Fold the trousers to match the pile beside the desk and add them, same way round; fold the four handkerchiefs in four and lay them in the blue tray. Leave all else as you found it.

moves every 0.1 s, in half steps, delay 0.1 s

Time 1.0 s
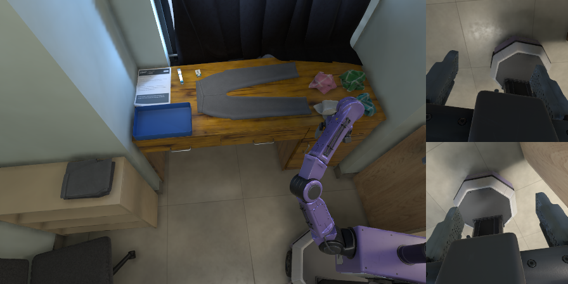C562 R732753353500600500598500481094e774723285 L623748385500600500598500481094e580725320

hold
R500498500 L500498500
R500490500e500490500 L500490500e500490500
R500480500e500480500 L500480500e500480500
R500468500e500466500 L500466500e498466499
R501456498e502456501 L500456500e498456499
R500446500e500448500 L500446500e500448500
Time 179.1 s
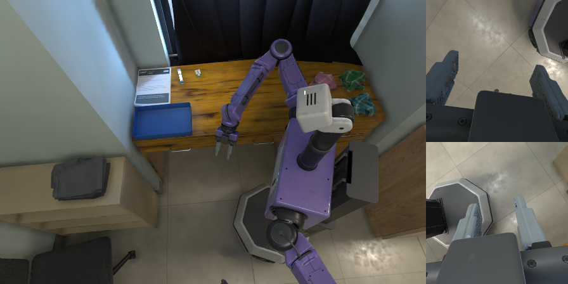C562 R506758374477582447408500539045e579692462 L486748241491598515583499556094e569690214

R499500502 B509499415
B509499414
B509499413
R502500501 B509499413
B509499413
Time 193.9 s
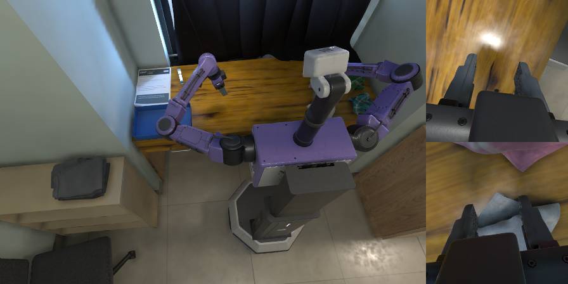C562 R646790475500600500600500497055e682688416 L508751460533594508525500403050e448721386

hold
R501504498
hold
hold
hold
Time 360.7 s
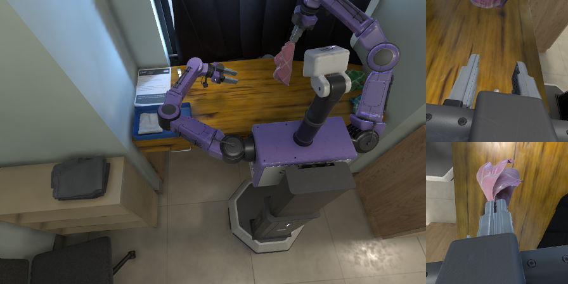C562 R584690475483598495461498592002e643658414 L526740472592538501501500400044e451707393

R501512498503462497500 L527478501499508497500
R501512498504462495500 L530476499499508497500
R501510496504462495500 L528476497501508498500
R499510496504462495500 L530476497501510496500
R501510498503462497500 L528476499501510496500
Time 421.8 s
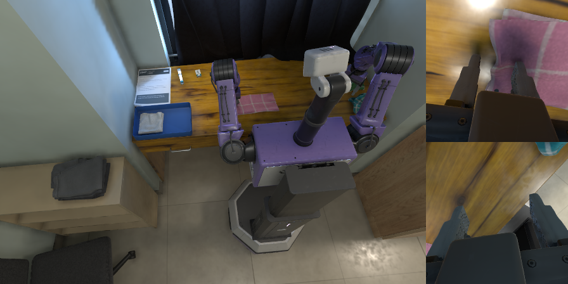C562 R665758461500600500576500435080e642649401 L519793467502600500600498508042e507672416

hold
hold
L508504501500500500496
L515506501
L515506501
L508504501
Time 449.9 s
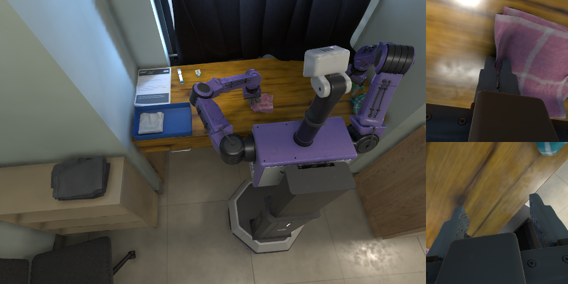C562 R665758461500600500576500435080e642649401 L547795470506600501599494512007e482711421

hold
L498506499
hold
hold
hold
L498508499
hold
hold
L498502499
L498504499
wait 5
L492490497499500491500
L487472496499500483500
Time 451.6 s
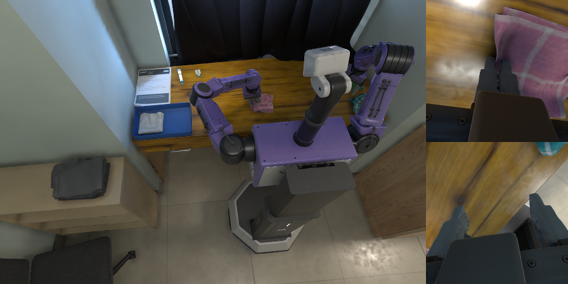C562 R665758461500600500576500435080e642649401 L547795470506600501599494511007e482711421

L483458494501500477500
L482450492502500475490
L476444490501502477500e441494462
L470438488500504481500e440492457
L464434488501504484500e445488456
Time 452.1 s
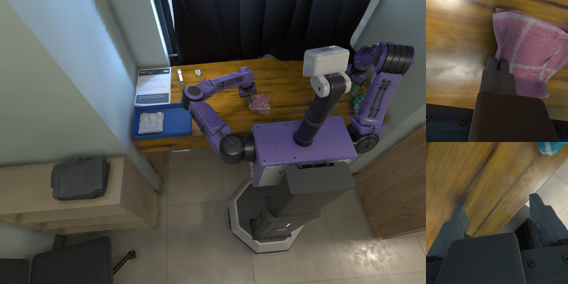C562 R665758461500600500576500435080e642649401 L544787469520598502597480511002e472709415

L462432487501504485500e447488455
L463432486501504484500
L461432485501502485500
L449434487500492494500
L436436489497482501500
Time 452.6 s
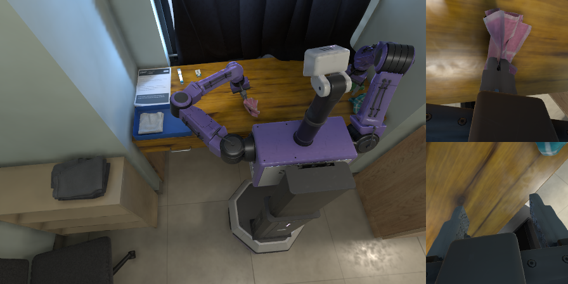C562 R665758461500600500576500435080e642649401 L536772466532595502594468508002e461707405

L425438490497476509500
L421438491496472511500e469478454
L421438491496470513500
L419438490496470511500
L419438490496470511500
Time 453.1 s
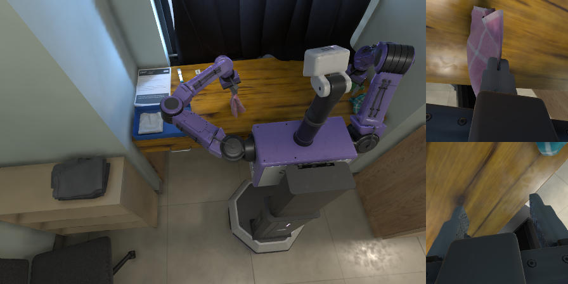C562 R665758461500600500576500435080e642649401 L521759464527596506593472524002e453701395

L419442490496470511500
L420456493497466509500
L422476493497462508500
L422490493496460505500
L422494493497460503500
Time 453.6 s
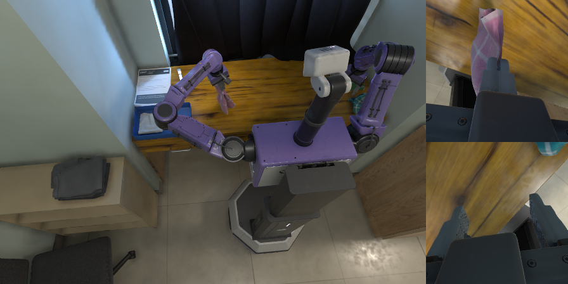C562 R665758461500600500576500435080e642649401 L502748461518598510585480549002e448698384

L422494493497460501500e482514460
L423496491499458502500e482520460
L423496491499458502500
L423496491499458504500
L422494493499460504500
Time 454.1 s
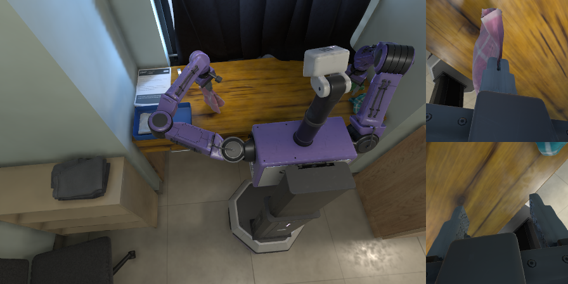C562 R665758461500600500576500435080e642649401 L487747460514598513569481570002e445701377

L422494493499460504500
L423494491497458501500
L423496491497458501500
L421498491499458502500
L421504491499460502500
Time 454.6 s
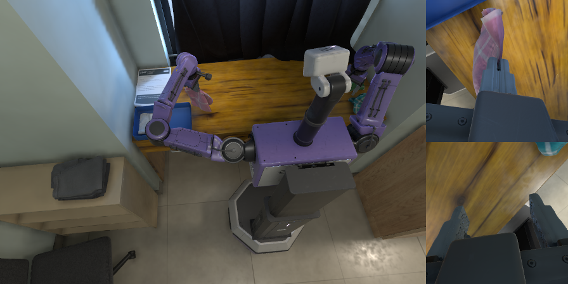C562 R665758461500600500576500435080e642649401 L471745458508599515544483588002e443703370

L419504490500460500500
L420506488500460500500
L420508488499458502500
L420508488499458502500
L419506490499458502500
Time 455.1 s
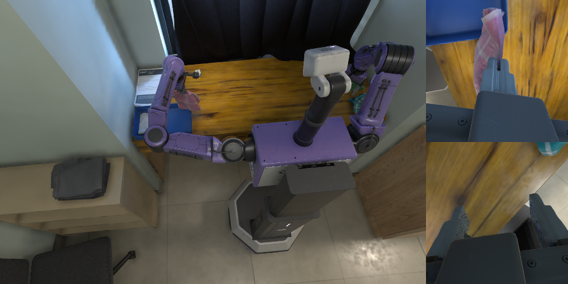C562 R665758461500600500576500435080e642649401 L452747455502599516513484598002e441706364

L423506489502462501500
L444504492502472501500
hold
hold
hold
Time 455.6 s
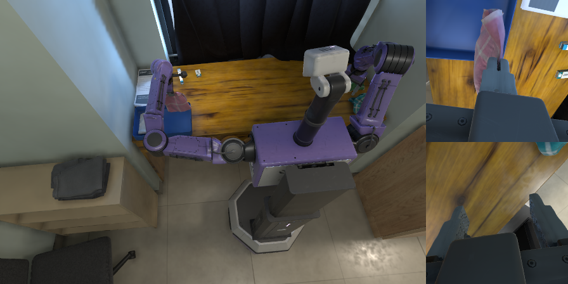C562 R665758461500600500576500435080e642649401 L439748454499599517492483598002e441708361

hold
hold
hold
hold
hold
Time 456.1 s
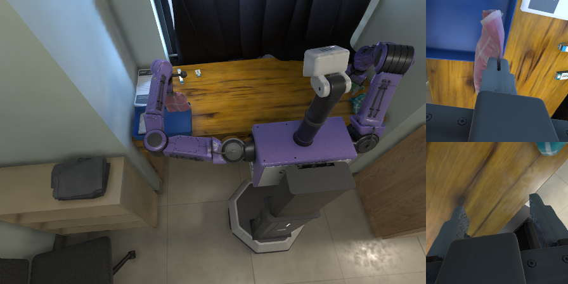C562 R665758461500600500576500435080e642649401 L440748454498599517492483598002e441708361

hold
hold
hold
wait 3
L498514499
L494526500502500501500
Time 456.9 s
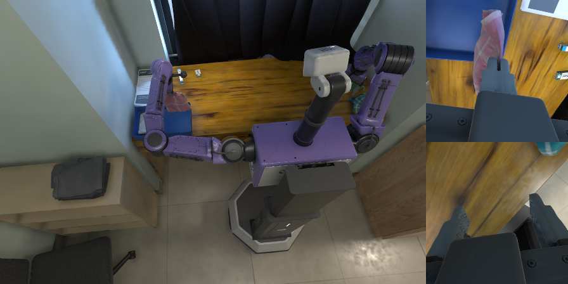C562 R665758461500600500576500435080e642649401 L440748454498599517492483598002e441708361

L491538501
L489538501504500499500
L489540501504500499500
L491536501506500500500
L494528511510500501500
